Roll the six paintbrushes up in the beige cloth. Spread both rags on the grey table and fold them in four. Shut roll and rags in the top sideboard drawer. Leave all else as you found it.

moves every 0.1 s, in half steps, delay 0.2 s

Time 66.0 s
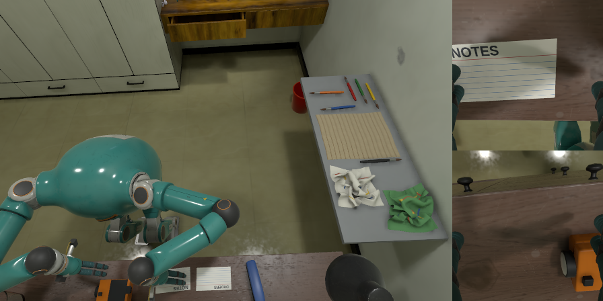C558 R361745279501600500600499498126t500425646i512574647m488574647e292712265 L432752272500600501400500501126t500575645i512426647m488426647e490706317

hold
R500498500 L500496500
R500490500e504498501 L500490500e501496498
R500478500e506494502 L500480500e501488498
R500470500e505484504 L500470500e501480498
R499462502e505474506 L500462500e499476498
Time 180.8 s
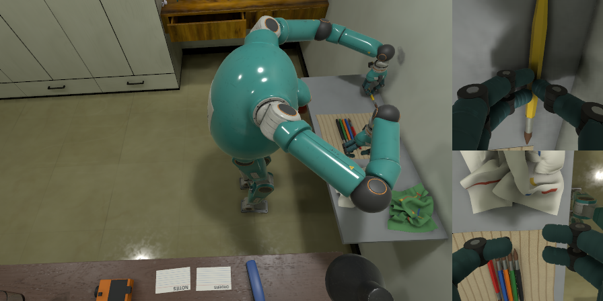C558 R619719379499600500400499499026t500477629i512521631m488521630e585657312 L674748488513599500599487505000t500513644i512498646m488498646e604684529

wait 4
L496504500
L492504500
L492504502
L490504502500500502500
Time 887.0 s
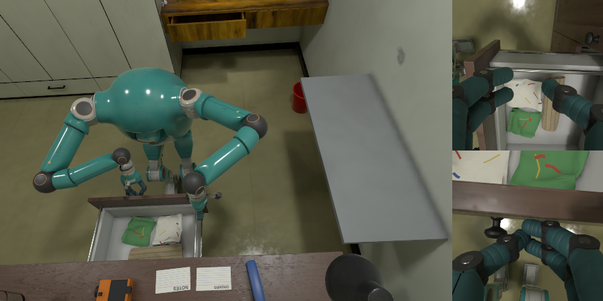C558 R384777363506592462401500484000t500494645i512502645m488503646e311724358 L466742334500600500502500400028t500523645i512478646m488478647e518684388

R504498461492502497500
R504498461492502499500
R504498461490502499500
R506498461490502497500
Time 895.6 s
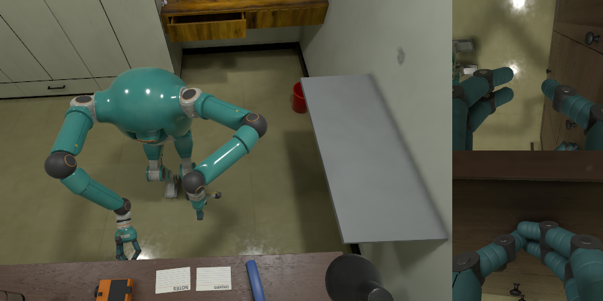C558 R388780291514549414401500484000t500492644i512499640m488502646e351685354 L466742334500600500502500400028t500523645i512478646m488478647e518683388

Ri500495499
Rt500514493i500495499
hold
R500500498
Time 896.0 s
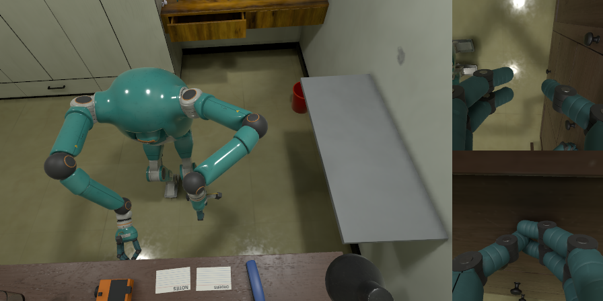C558 R388781291514549414401500484000t500495644i512498642m488500645e350685354 L466742333500600500502500400028t500523645i512478646m488478647e518683388

R501500508t500507497i500500501m500496498e510494503
R500500520t500501500i500505503m500501500e515490505
R499500528t500500499m500502500
R499498528t500500499i500504502
R499500526
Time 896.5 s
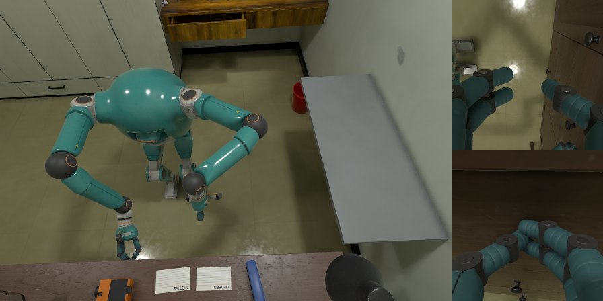C558 R388781293514549414401500484000t500494645i512500644m488501646e352684354 L466742333500600500502500400028t500523645i512478646m488478647e518683388

R500500520
hold
Rt500501500
R500500500m500499500
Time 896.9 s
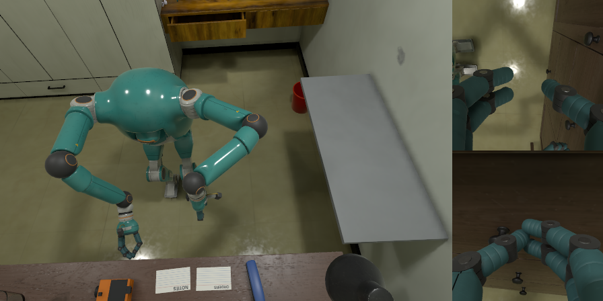C558 R388781299514549414401500484000t500493644i512503645m488503646e352683354 L466742333500600500502500400028t500523645i512478646m488478647e518683388

Ri500499500
R496500504502500502500t500497501i500504501m500503501 L500500502t500509500i500492500m500491500
R489498511504500502500t500481503i500520503m500520503 L501502506500502500500t500517500i500483500m500483500
R482496516506500501500t500464502i500537502m500538502 L499502508t500524500i500476500m500476500
R480496520508500501500t500462500i500537500m500540500 L499502508500502500500
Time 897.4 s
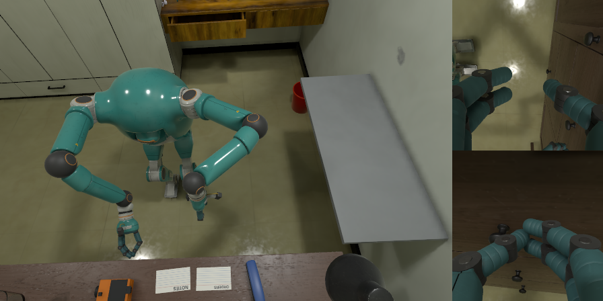C558 R387780300513550414401499484000t500492645i512505646m488504646e352683354 L466742334500600500502500400036t500527645i512474647m488474647e518683388

R480496520510500501500i500528498m500528498e470486501 L501502508500502500500
R480496522510500501500e460490500 L501502508500504500500
R478496522508500501500e452496499 L499504510
R478496522508500501500e446496499 L499504510500502500500
